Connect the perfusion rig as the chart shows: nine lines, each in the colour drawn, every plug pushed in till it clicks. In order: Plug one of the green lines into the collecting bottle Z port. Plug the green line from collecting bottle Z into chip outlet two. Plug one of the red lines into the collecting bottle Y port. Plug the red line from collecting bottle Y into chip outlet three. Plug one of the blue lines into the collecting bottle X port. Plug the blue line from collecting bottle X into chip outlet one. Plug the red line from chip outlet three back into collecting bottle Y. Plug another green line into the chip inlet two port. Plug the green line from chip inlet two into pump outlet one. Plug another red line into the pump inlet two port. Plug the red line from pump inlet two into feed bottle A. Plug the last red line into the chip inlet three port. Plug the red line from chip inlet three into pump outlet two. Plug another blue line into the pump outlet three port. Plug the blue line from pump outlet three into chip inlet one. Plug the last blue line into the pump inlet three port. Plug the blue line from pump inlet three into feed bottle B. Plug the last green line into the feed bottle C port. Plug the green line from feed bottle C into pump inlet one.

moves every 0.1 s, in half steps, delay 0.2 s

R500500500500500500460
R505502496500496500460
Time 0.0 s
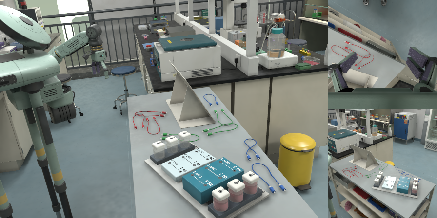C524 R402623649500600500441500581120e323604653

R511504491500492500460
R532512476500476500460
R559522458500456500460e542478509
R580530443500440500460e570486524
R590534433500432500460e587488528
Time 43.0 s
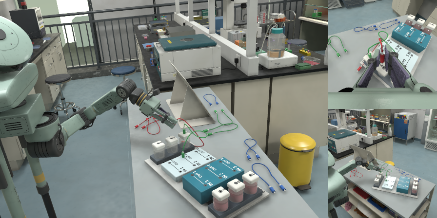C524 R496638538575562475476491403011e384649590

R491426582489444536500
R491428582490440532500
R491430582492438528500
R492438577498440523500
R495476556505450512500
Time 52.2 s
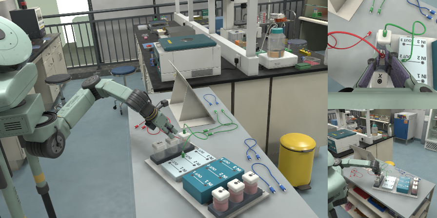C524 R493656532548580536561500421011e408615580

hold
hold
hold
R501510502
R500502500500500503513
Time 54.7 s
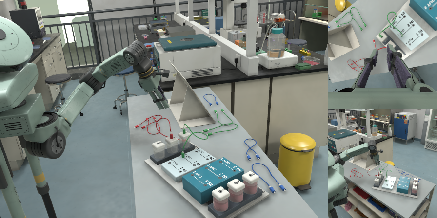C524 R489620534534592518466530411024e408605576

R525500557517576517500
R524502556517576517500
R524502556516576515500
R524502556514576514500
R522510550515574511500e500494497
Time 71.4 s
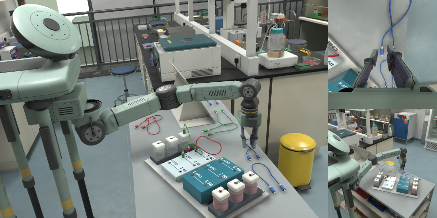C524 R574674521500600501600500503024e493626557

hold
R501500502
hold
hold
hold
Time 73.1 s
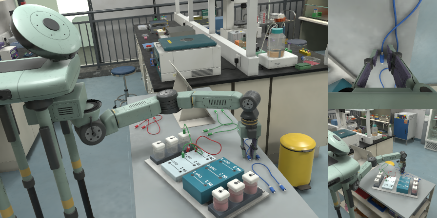C524 R574683521500600500600500503023e492631559

hold
hold
hold
hold
hold
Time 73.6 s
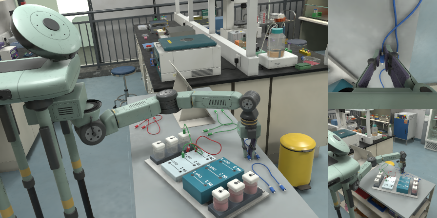C524 R574683521500600499600500503011e492631560

hold
hold
R499502498
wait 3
R500496500
R500488500
R497468503500504500500
R489448509500512500500
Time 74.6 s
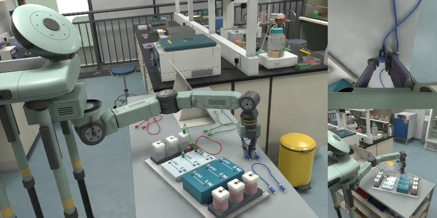C524 R574682521500600499600500503011e492631559

R473432523497532497500
R456424538495552497500
R443428551493568495500
R434438559495576494500
R430446562495580491500
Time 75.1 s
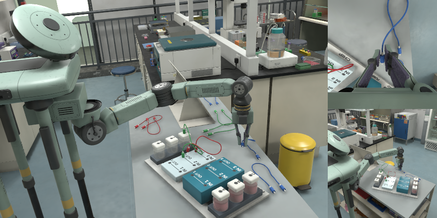C524 R563664529503600495592496462011e485624571

R427446562495580491500e428476579
R428450561497578490500e431478570
R430450560498578488500e430486562
R430450560498578488500e425478556
R430450560498578488500e425484551
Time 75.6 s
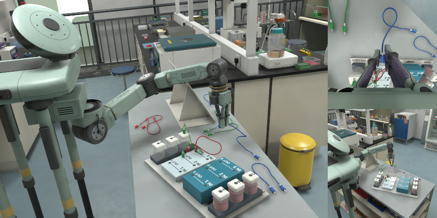C524 R546651544508599489549487414011e466619592

R430448560498578486500e418478546
R428448561500580484500e416484543
R428448561501578483500e415480536
R428450561503580482500e419490532
R430450560503578482500e421488525
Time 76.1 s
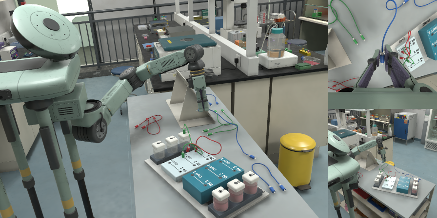C524 R528637560512598482478485404011e444614604

R430448562502578480500e422492522
R430448560503576479500e424488515
R430450560505576478500e423486511
R428448561506576476500e421484506
R430450560506574476500e428482501
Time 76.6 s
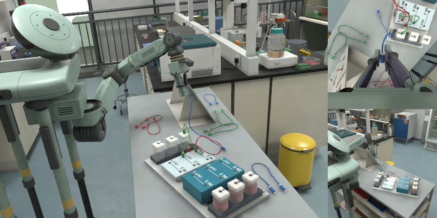C524 R507622577517595474415501447011e423611609

R431452558505574475500e433486499
R435462553503570476500e442494500
R448496528494556484500e452506502
R462536501483540496500e461518504
R475576474471524506500e473544512
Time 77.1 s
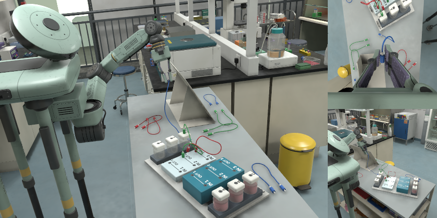C524 R492614589519592466402520500011e406609609

R485596452465512514500e479544513
R489586428466508516500e482540510
R486566409470506515500e492540509
R483546391472504513500e498542510
R481532379473504512500e504534507
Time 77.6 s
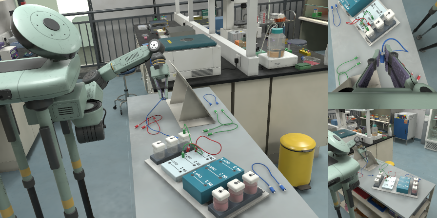C524 R486636571503578438401511509011e400620612

R480524372475504511500e506538508
R482522374475502511500e518548509
R482522374475502511500
R483522378476504512500
R485524390479504510500
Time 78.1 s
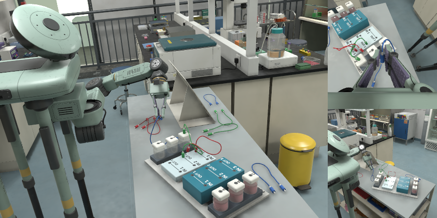C524 R482642541495564423401505511011e403631614

R485528402481502508500e524534503
R491530440488500505500
R497530471494500502500
R499522490
R500514497
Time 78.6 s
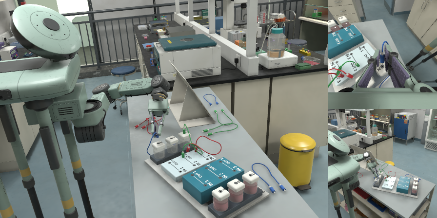C524 R478650520489552416401500513011e409639615

hold
hold
hold
hold
hold
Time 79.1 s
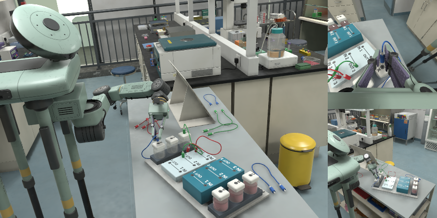C524 R478651520489552416401500513011e409640615

R498494507503496503500
R497486518504490507500
R494468542511478517500
R492448565518466524500e431418487
R488434581522454532500e414398476
